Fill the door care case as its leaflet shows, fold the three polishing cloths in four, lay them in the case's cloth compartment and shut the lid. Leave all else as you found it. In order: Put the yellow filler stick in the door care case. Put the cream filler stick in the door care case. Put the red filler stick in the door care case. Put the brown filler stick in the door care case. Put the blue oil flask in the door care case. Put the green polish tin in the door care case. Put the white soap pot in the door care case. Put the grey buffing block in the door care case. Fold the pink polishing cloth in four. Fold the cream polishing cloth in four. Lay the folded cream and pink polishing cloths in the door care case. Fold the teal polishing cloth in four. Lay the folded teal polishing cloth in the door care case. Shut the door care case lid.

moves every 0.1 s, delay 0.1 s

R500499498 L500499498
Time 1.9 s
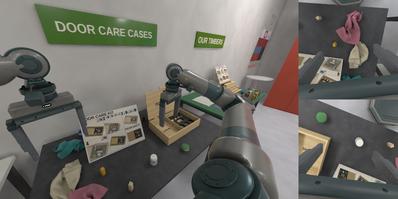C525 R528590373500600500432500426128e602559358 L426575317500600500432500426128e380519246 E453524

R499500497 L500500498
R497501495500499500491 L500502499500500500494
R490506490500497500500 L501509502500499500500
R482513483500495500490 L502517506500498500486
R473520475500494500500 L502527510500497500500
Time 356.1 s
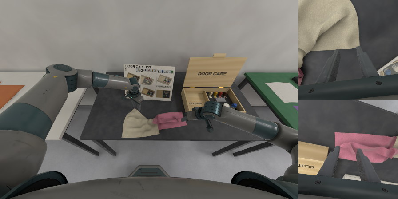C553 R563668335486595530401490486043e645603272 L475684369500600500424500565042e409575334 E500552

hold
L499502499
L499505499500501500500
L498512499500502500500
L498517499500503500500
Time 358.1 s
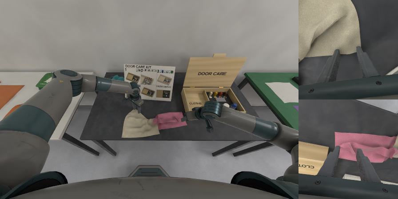C553 R563668335486595530401490486043e645603272 L474693369500600500426500567042e411581333 E500552

hold
L499502499
hold
hold
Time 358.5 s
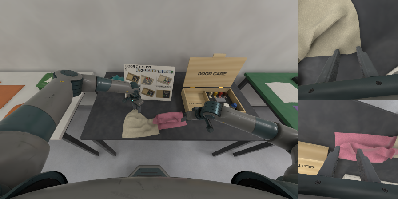C553 R563668335486595530401490486043e645603273 L474693369500600500426500567038e412581334 E500552

hold
L498502499501500500497
hold
hold
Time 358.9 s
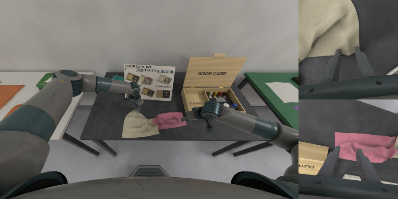C553 R563668335486595530401490486043e645603273 L474693369500600500426500567035e411581334 E500552

hold
L498502499500500500495
hold
hold
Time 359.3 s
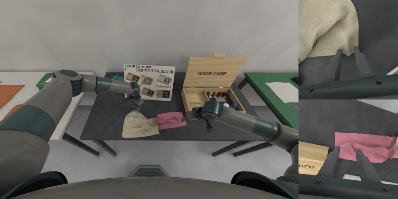C553 R563668335486595530401490486043e645603273 L474693369500600500426500567030e411581333 E500552

hold
L498502499500500500497
hold
hold
hold
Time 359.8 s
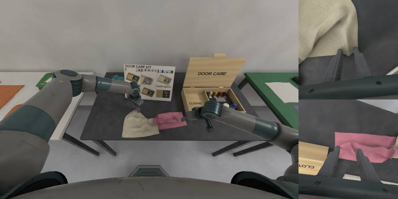C553 R563668335486595530401490486043e645603273 L474693369500600500426500567027e411581333 E500552

L498503499500500500496
hold
L499502499
hold
L498502499501500500496
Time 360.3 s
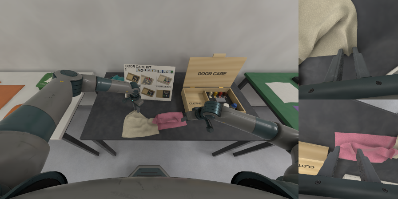C553 R563668335486595530401490486043e645603273 L474693369500600500426500567023e411581334 E500552

hold
hold
hold
L498502499500500500495
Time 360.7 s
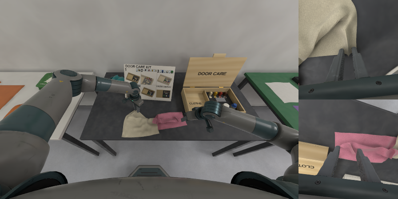C553 R563668335486595530401490486043e645603273 L474693369500600500426500567019e411580333 E500552

hold
hold
hold
L499503499500499500497
hold
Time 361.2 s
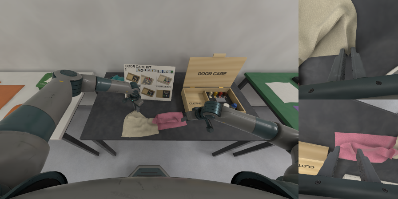C553 R563668335486595530401490486043e645603273 L474693369500600500426500567014e411581333 E500552

hold
L498502499
L498502499500500500494
L498502499500500500494
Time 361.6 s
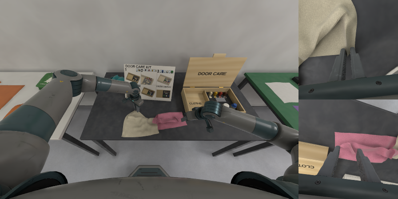C553 R563668335486595530401490486043e645603273 L474693369500600500426500567012e411581334 E500552

hold
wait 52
L496500500500498500500
L492497503501494500500
L487493506501490500500
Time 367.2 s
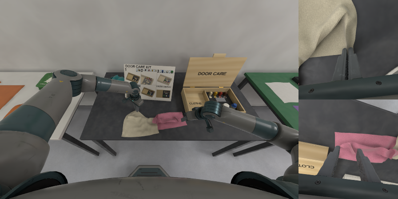C553 R563668335486595530401490486043e645603273 L474693369500600500425500566003e411581333 E500552

L483491508501486500500
L479491509500483500500
L476494510500481500500
L473496512500479500500
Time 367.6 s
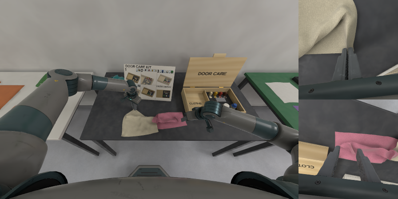C553 R563668335486595530401490486043e645603272 L468690372500600500415500553003e407579332 E500552

L472498513500478500500
L471499513500478500500
L472499512500478500500
L472499512501478500500
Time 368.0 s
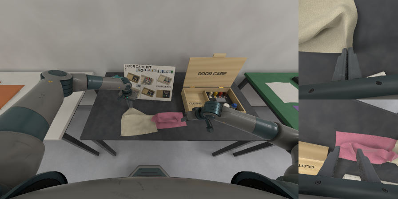C553 R563668335486595530401490486043e646603272 L459690377500600500404500529003e403579331 E500552

L473499511501479500500
L476499510501481500500
L482499508500486500500
L489499505500491500500
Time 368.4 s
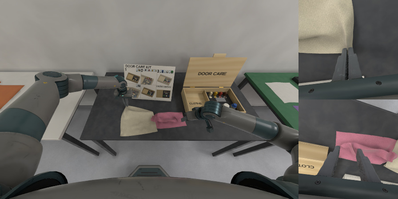C553 R563668335486595530401490486043e646603272 L451690381500600500400500506003e398579329 E500552

L494499502
hold
hold
hold
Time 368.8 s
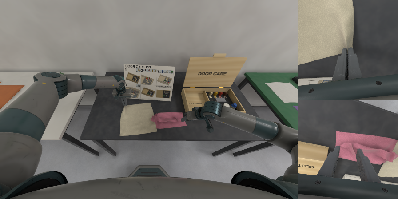C553 R563668335486595530401490486043e646603272 L448690382500600500400500500003e397579328 E500552

R498500500499500500500
R497502502498500499497
R495506507495501498500
R493509511493501497497
R489512516490501495500
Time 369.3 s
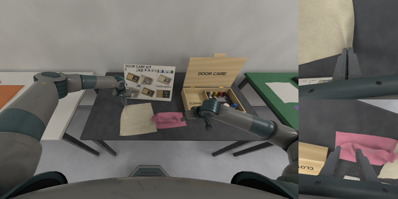C553 R562670336488596526401491487037e644604274 L448690382500600500400500500003e397579329 E500552

R487515518488501494496
R486515520487502494500
R486515520487502494497
R487513519488502494500
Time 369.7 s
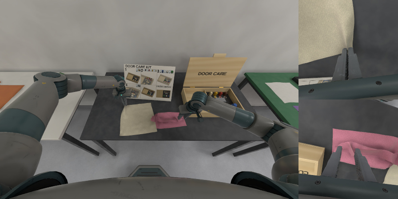C553 R558675343494599513401495489030e634608285 L449690382500600500400500500003e397579328 E500552

R489512516489501495500
R492508511492501496500
R495505506
hold
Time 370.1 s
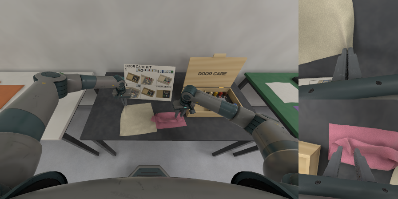C553 R555679348500600500400500491030e624611296 L449690382500600500400500500003e398579328 E500552

hold
hold
hold
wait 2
R500499500
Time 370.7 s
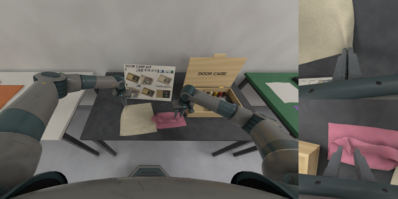C553 R554679348500600500400500491030e622611297 L449690382500600500400500500003e397579328 E500552

R501499500
hold
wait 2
R499501501500497500500
R497504503500494500504
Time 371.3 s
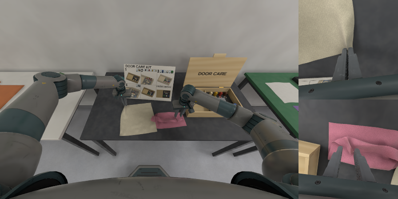C553 R555679349500600500400500491030e622611297 L449690382500600500400500500003e397579328 E500552

R495508506500488500500
R493512509500483500503
R492515511500480500500
R492515511500480500500
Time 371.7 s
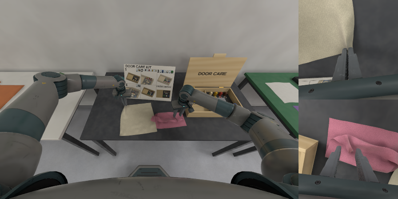C553 R553682351500600500402500479037e621611299 L449690382500600500400500500003e397579328 E500552

R493515509500484500500
R495514506500489500500
R498514503501494500500
R499512500501497500500
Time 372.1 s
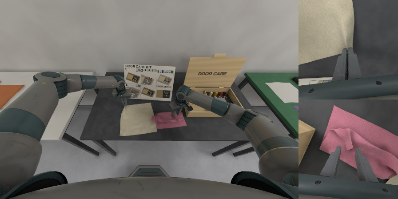C553 R551688354500600499408500460037e617611302 L449690382500600500400500500003e397579328 E500552

R500510499
R500507499
hold
hold
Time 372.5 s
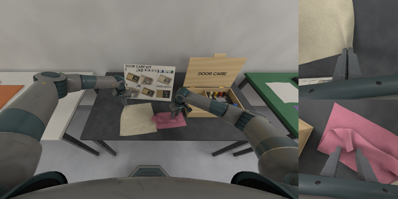C553 R551691355500600500409500458037e616612301 L449690382500600500400500500003e397579328 E500552

hold
R499500499500500500493
hold
hold
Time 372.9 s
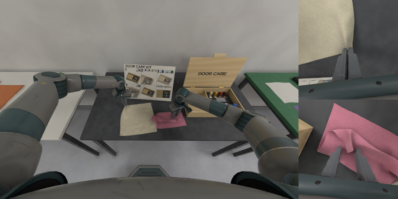C553 R551692355500600500409500458030e616613301 L449690382500600500400500500003e397579328 E500552

R500499499
R500499499500500500492
hold
R500499499500500500492 L500499499
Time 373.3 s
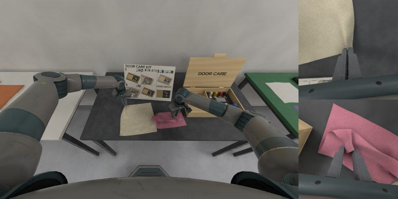C553 R551692355500600500409500458022e616613301 L449690382500600500400500500003e397579328 E500552

hold
R500499499500500500486
hold
hold
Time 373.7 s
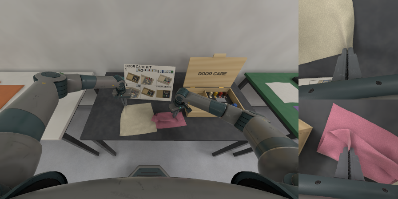C553 R551692355500600500409500458002e616613301 L449690382500600500400500500003e397579328 E500552

hold
hold
hold
R501498499501500500500
R501495499502500501500e503502496
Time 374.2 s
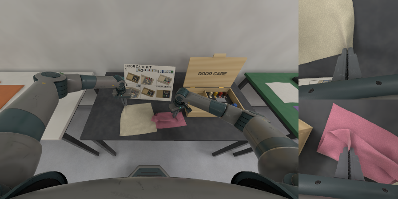C553 R551692355500600500409500458002e616613301 L449690382500600500400500500003e398579328 E500552

R503491497504500502500
R505486496506500503500
R507483495508500504500
R509482493510500506500
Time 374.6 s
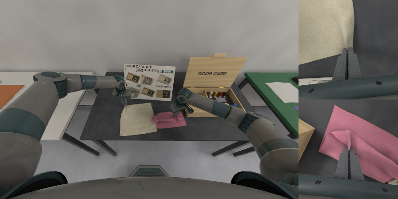C553 R552689354498600505409500458002e619612299 L449690382500600500400500500003e398579328 E500552

R512484490511501508500
R515487487513501510500
R517490484513502511500
R519493482514502512500
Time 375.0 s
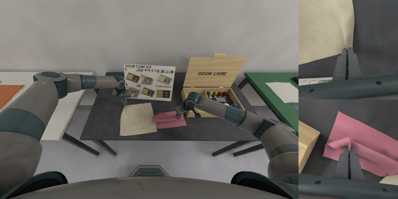C553 R556684351489598518409498459002e630610290 L449690382500600500400500500003e397579328 E500552

R518497483513501513500
R516501484512500512500
R513505486511499512500
R510508487510499511500
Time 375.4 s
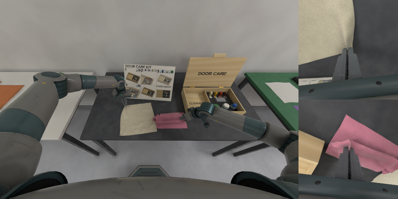C553 R562683346476591533409491459002e643606274 L448690382500600500400500500003e397579328 E500552

R510510488509499510500
R509510489508499509500
R507508492506499507500
R504505494504499505500
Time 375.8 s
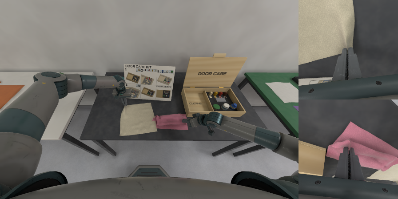C553 R566687342465584541411485457002e649603262 L449690382500600500400500500003e397579328 E500552

hold
hold
hold
hold
L499499499
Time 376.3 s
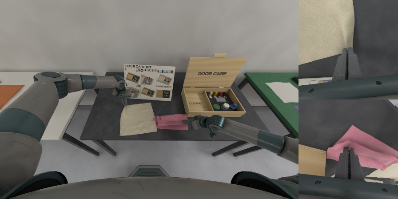C553 R566688341462582543412483456002e651602259 L449690382500600500400500500003e397579328 E500552

R497499499499501499500 L497499499
R492499499497502498500 L492500499500498500500
R487499500495504496500 L487500498500497499500
R482499501493505494500 L482501498500496499500
R480498501493506493500 L480501498500496500500
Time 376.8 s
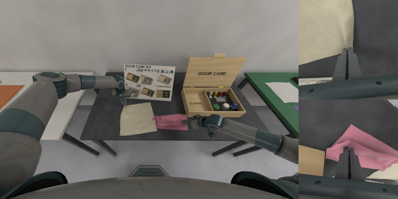C553 R564688341465584542411483458002e649604261 L447690382500600500400500499003e396579328 E500552

R478498501492506492500 L479501498500496500500
R479498500492506492500 L479500498500496500500
R480498500492506493500 L480500498500496500500
R482498500493505494500 L482500498500496500500
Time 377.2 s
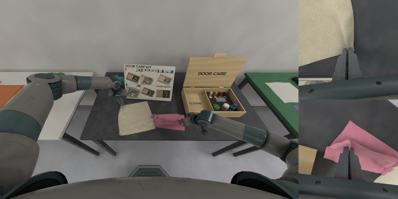C553 R558688342475590536407488466002e642611268 L440691382500600500400500494003e392579326 E500552

R487498500495504495500 L487500499500497500500
R492498500 L491500499
L496500499500499500500
hold
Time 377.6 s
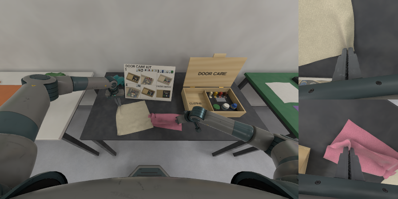C553 R553688342482593531405491471002e636615274 L435691381500600500400500490003e389579324 E500552

hold
hold
L499499499500500500513
hold
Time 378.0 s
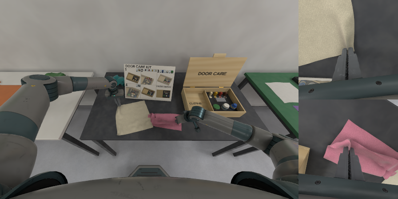C553 R553688342483594531405492471002e635616275 L435691381500600500401500490003e389579324 E500552

L498499498500500500515
L498500498
L497499498500500500508
L498494497
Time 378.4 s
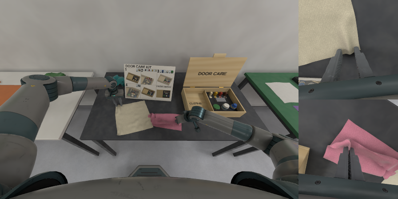C553 R553688342482594531405492471002e635616275 L434691381500600500401500490031e389579324 E500552

L500487496
L503478494
L508472491
L518473487e498484503
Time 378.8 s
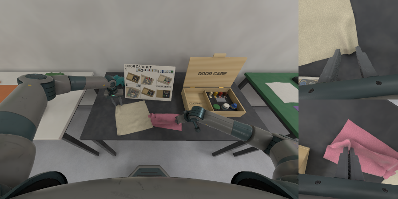C553 R553688342482594531405491471002e635616275 L434688380500600500401500490039e387577323 E500552

L530479482500501499497e503487505
R500500499 L541486478500502498500e509493507
L549492476500503497500e515499509
L553495474500503496500
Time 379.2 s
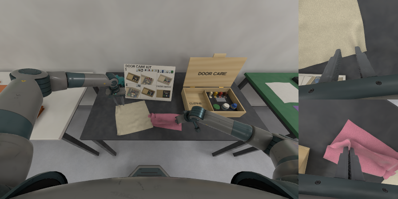C553 R553688342483594531405492471002e635616275 L443680375501600500400501491036e386572325 E500552

L555496473500503496500
L555497472500502496500
L555497473500502496500
L555497473500503496500
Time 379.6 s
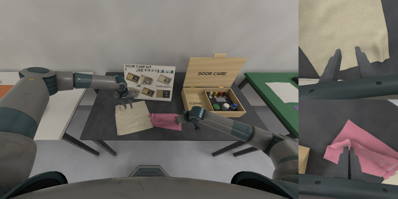C553 R553688342482594531405492471002e635616275 L461679367505600501400505494036e392573328 E500552

L555497473500503496500
L555497472500503496500
L555497472500502496500e533507511
L552497474500502496500
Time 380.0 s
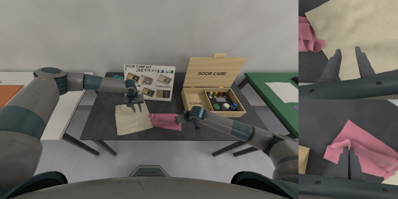C553 R553688342482594531405492471002e635616275 L480679358509600500400509497036e401576331 E500552

L546497477500502497500
L533497483500502497500
L521498489
L510498494
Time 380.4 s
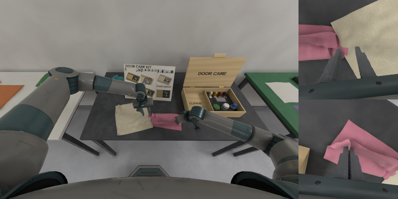C553 R552688342482594531405491471002e635616275 L496678350513599500401513499036e410578334 E500552

hold
L500499498
hold
hold
L498500498
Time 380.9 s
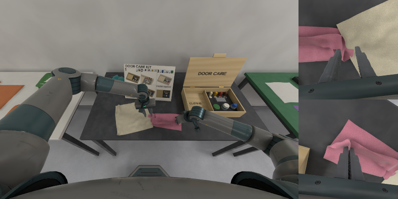C553 R553688342482594531405491471002e635616275 L499678349514599500401514500036e412578334 E500552

L497502497500500501500
L494506493500500503500
L491509488500500506500
L488513484500500507500
L486515483500500508500
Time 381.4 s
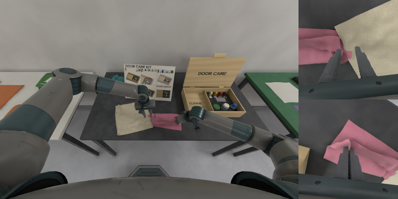C553 R553688342482594531405491471002e635616275 L497679347511599500401511500036e413579334 E500552

L486516484500500508500
L488516486500500507500
L492516490
L495515494
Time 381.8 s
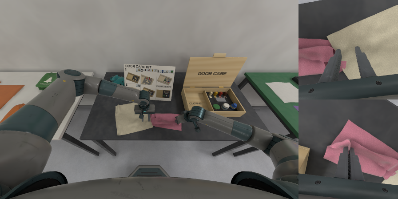C553 R553688342482594531405491471002e635616275 L493685342502600500400502500036e415581334 E500552

L497514496
L499512497
L500509498
hold
